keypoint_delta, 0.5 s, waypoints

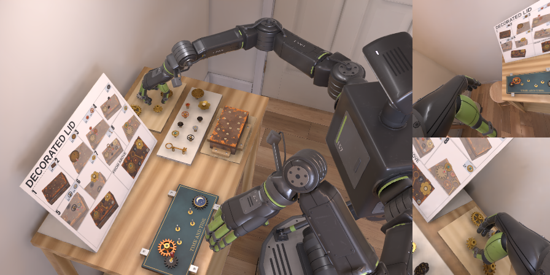R -164 1083 1035, 1 100 0, -100 1 2, 32, tips 15 24 124, 24 70 125, 7 70 126, -10 40 66, -21 39 59. L 71 822 422, 0 100 0, 97 0 23, 96, tips 15 12 123, 21 -106 124, 4 -106 125, -13 -107 122, -28 -104 102. Base. Camera 1148, 0 78 63, 100 -1 0

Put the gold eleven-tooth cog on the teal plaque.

R500502498505500501496499501t500500500i500500500m500500500r500500500l500500499 L500500500
